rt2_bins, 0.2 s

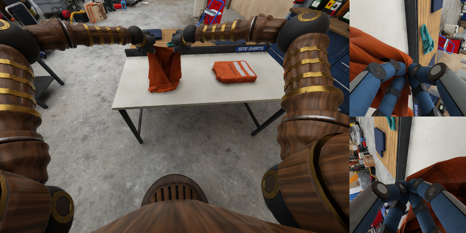R 1010 -102 306, 83 15 -54, -50 62 -60, 3, tips 0 -10 180, 11 1 182, -2 13 181, -8 1 182. L 1013 90 306, 83 -14 -54, 50 64 59, 6, tips 0 11 180, 14 -1 180, 1 -15 181, -9 2 181. Base. Head -5 55. Camera 111 -6 706, 57 -5 -82, -9 -100 0

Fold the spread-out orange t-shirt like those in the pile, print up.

0 145 128 128 127 132 128 255 128 128 128 128 128 128 128 128 128 128 128 128 144 128 128 130 132 128 255 128 128 128 128 128 128 128 128 128 128 128 128 128 128 128 128 128
